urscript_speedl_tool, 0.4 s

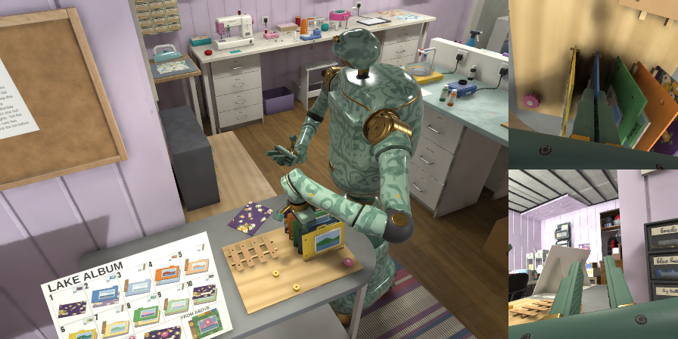R 21 782 1170, -61 -46 -65, -66 -15 73, 25. L 112 820 772, 14 99 4, -36 1 93, 2. Base. Camera 936, -4 59 81, 100 7 0

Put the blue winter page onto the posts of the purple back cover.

speedl(in_tool([0.002, 0.000, 0.002, 0.00, 0.00, 0.00]), a=5) # right
rq_move(197) # right
speedl(in_tool([-0.002, -0.002, -0.011, 0.00, 0.00, 0.00]), a=5) # left
rq_move(254) # left
set_base([0.000, 0.000, 0.000])
